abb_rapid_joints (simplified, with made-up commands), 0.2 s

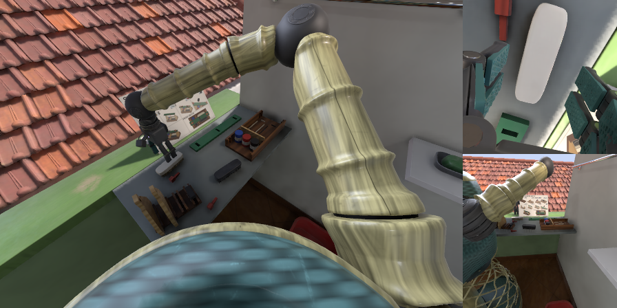R joints 115 -1 68 98 -67 -66 -53, 586 267 105, 1 0 -100, 60 80 0, 72. Torso joints 643. Base. Camera 128 -4 608, 66 -3 -76, -5 -100 0
MoveAbsJ [114.9,-1.1,68.0,98.3,-66.8,-66.1,-53.3], v10, fine, tool0;
g_MoveTo 71.9;
Set_torso [642.9];
Set_base [0.0,0.0,0.0];

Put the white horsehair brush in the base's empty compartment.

MoveAbsJ [113.9,-1.3,67.1,98.5,-67.8,-65.1,-53.1], v80, fine, tool0;
Set_base [0.1,0.0,0.0];
